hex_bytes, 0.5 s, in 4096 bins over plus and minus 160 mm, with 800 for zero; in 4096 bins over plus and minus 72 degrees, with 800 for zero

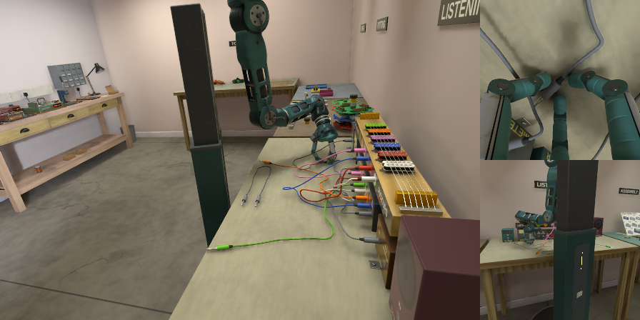R 326 489 1107, 5 100 -5, -26 6 96, 27, tips 0 -22 152, 18 11 152, -19 11 152. Base. Camera 505, -4 38 92, 100 10 0

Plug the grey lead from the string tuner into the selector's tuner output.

7FB7F27FA800800800DF48008448017CB7DD8008437E47FF800800800
